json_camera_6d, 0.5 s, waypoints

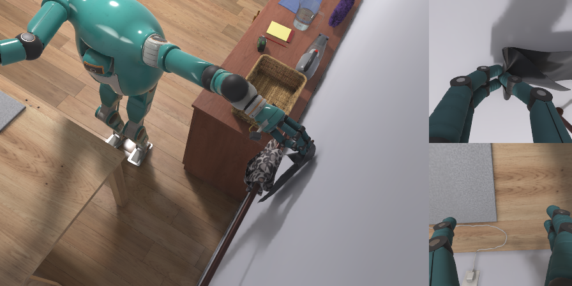R -913 -152 1217, -16 43 89, 86 51 -9, 126, tips 0 -75 146, 12 74 147, -12 74 147. L 228 11 888, 76 65 3, -31 32 90, 0, tips 0 7 146, 12 -5 147, -12 -5 147. Camera 1518, 17 -43 -89
{"right": {"position": [-0.913, -0.152, 1.217], "rotation": [0.486, -0.746, 0.455, 0.858, 0.506, -0.088], "gripper": 0.126, "thumb": [0.000, -0.075, 0.146], "index": [0.012, 0.074, 0.147], "middle": [-0.012, 0.074, 0.147]}, "left": {"position": [0.228, 0.011, 0.888], "rotation": [-0.576, 0.687, -0.443, -0.313, 0.316, 0.896], "gripper": 0.000, "thumb": [0.000, 0.007, 0.146], "index": [0.012, -0.005, 0.147], "middle": [-0.012, -0.005, 0.147]}}

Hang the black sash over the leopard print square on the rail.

{"right": {"position": [-0.913, -0.152, 1.217], "rotation": [0.485, -0.745, 0.457, 0.858, 0.505, -0.088], "gripper": 0.126, "thumb": [0.000, -0.075, 0.146], "index": [0.012, 0.074, 0.147], "middle": [-0.012, 0.074, 0.147]}, "left": {"position": [0.093, -0.020, 0.983], "rotation": [-0.599, 0.668, -0.441, -0.377, 0.250, 0.892], "gripper": 0.000, "thumb": [0.000, -0.006, 0.139], "index": [0.012, 0.005, 0.143], "middle": [-0.012, 0.004, 0.142]}}
